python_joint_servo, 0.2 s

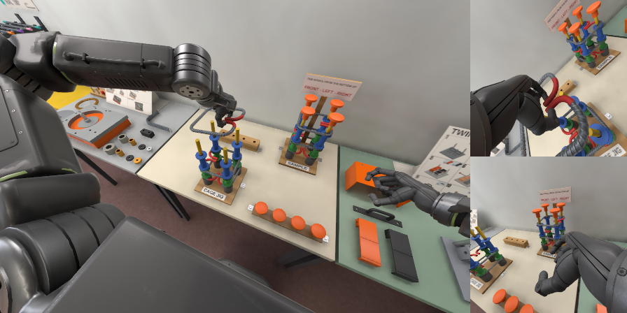R joints 93 88 -103 128 101 -25 41, 433 -201 278, -6 75 -66, 100 8 0, 24, tips 14 14 90, 14 64 91, 6 37 62, -9 34 55, -18 33 50. L joints 132 61 -120 131 75 -69 69, 459 206 340, 0 2 -100, -100 5 0, 9, tips 15 -25 90, 15 -54 92, 5 -38 52, -9 -35 47, -18 -35 43. Torso joints 797. Base. Camera 123 31 641, 58 25 -78, 40 -92 0
right.servo_j([1.616, 1.537, -1.804, 2.242, 1.762, -0.428, 0.721])
right.gripper.move(0.024)
right.move_thumb(0.014, 0.014, 0.090)
right.move_index(0.014, 0.064, 0.091)
right.move_middle(0.006, 0.037, 0.062)
right.move_ring(-0.009, 0.034, 0.055)
right.move_little(-0.018, 0.033, 0.050)
left.servo_j([2.308, 1.063, -2.100, 2.283, 1.305, -1.196, 1.207])
left.gripper.move(0.009)
left.move_thumb(0.015, -0.025, 0.090)
left.move_index(0.015, -0.054, 0.092)
left.move_middle(0.005, -0.038, 0.052)
left.move_ring(-0.009, -0.035, 0.047)
left.move_little(-0.018, -0.035, 0.043)
torso.move(0.797)
base.move(0.000, 0.000, 0.000)

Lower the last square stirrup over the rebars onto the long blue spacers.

right.servo_j([1.616, 1.537, -1.804, 2.241, 1.762, -0.428, 0.720])
right.move_thumb(0.014, 0.014, 0.091)
right.move_index(0.014, 0.065, 0.091)
left.servo_j([2.312, 1.088, -2.113, 2.289, 1.299, -1.198, 1.185])
left.gripper.move(0.000)
left.move_thumb(0.018, -0.051, 0.073)
left.move_index(0.022, -0.026, 0.069)
left.move_middle(0.005, -0.038, 0.053)
left.move_little(-0.018, -0.035, 0.042)
